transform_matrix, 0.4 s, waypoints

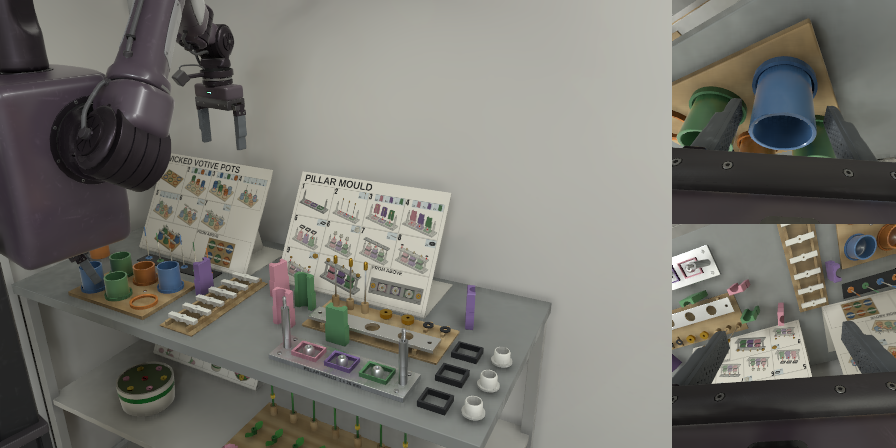R 472 85 421, 0 0 -100, 0 100 0, 110. L 293 453 56, 34 -11 -93, 31 95 0, 79. Base. Camera -325 -970 729, 69 63 -37, 67 -75 -3
right matrix: -1.000 -0.001 -0.002 0.472 -0.001 1.000 -0.003 0.085 0.002 -0.003 -1.000 0.421; gripper: 0.110
left matrix: -0.886 0.315 0.341 0.293 0.294 0.949 -0.112 0.453 -0.359 0.001 -0.933 0.056; gripper: 0.079
base: 0.000 0.000 0.000

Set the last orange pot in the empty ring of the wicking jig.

right matrix: -1.000 -0.001 -0.001 0.472 -0.001 1.000 -0.001 0.085 0.001 -0.001 -1.000 0.421
left matrix: -0.887 0.315 0.338 0.297 0.294 0.949 -0.113 0.459 -0.356 -0.001 -0.934 0.112
